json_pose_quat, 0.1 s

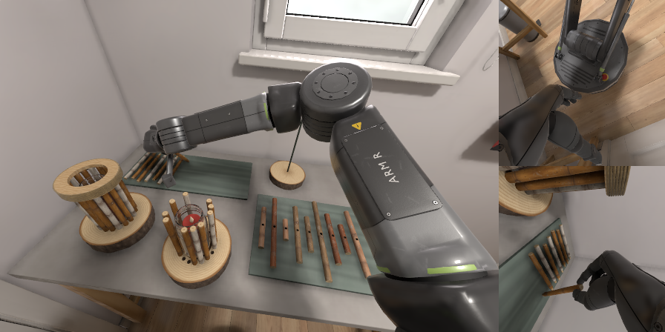R 682 -12 922, 64 -35 -68, 48 88 0, 2, tips 15 34 125, 16 58 126, 6 44 72, -10 40 64, -21 39 58. L 220 263 639, 16 45 -88, 38 79 48, 96, tips 15 12 123, 21 -106 124, 4 -106 125, -13 -107 122, -28 -104 102. Base. Head -24 32. Camera 159 -35 1271, 67 -35 -65, -40 -91 7
{"right": {"position": [0.682, -0.012, 0.922], "rotation": [0.387, 0.224, 0.889, -0.098], "gripper": 0.002, "thumb": [0.015, 0.034, 0.125], "index": [0.016, 0.058, 0.126], "middle": [0.006, 0.044, 0.072], "ring": [-0.010, 0.040, 0.064], "little": [-0.021, 0.039, 0.058]}, "left": {"position": [0.220, 0.263, 0.639], "rotation": [0.031, 0.207, 0.946, 0.246], "gripper": 0.096, "thumb": [0.015, 0.012, 0.123], "index": [0.021, -0.106, 0.124], "middle": [0.004, -0.106, 0.125], "ring": [-0.013, -0.107, 0.122], "little": [-0.028, -0.104, 0.102]}, "base": [0.000, 0.000, 0.000], "head": [-0.423, 0.558]}

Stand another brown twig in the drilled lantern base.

{"right": {"position": [0.681, -0.013, 0.932], "rotation": [0.367, 0.235, 0.895, -0.095], "gripper": 0.000, "thumb": [0.017, 0.047, 0.121], "index": [0.018, 0.047, 0.122], "middle": [0.007, 0.044, 0.069], "ring": [-0.010, 0.040, 0.061], "little": [-0.021, 0.039, 0.055]}, "left": {"rotation": [0.031, 0.207, 0.946, 0.247]}}
